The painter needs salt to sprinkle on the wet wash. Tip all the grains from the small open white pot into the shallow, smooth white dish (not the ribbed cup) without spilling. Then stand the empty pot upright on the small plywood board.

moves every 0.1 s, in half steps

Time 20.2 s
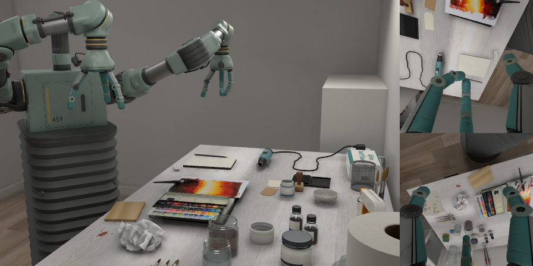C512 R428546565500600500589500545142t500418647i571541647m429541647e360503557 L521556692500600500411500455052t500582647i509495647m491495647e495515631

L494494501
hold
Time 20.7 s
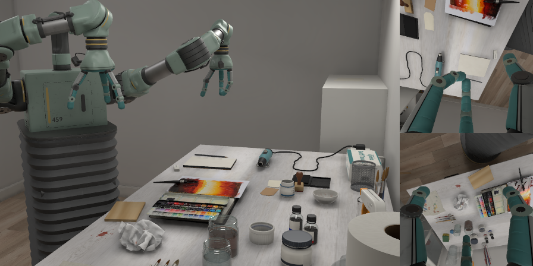C512 R428546565500600500589500545142t500418647i571541647m429541647e360503557 L521556693500600500411500455052t500582647i508495647m492495647e494514631

hold
L505500489502520496500
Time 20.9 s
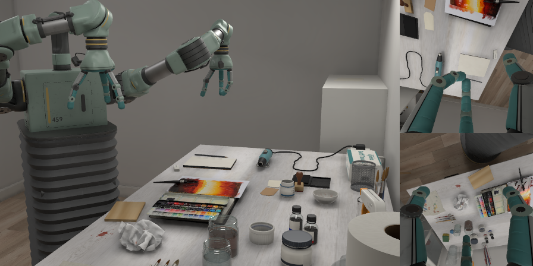C512 R428546565500600500589500545142t500418647i571541647m429541647e360503557 L521556693500600500411500455052t500582647i508495647m492495647e494514631

L511504475505542491500
L518508460509566489500
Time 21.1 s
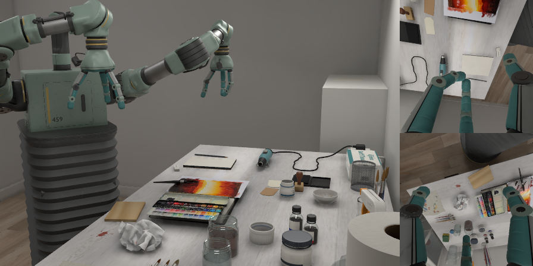C512 R428546565500600500589500545142t500418647i571541647m429541647e360503557 L522556690503600501405503468052t500582647i508495647m492495647e493514629

L519510452513578489500
L520514446515584488500
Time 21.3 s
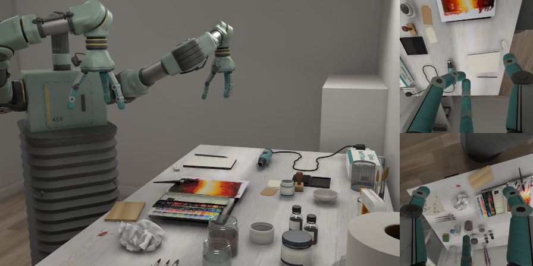C512 R428546565500600500589500545142t500418647i571541647m429541647e360503557 L524557686507600504401507492052t500582647i508495647m492495647e490515625

L520518444519586488500
L520520442521588490500
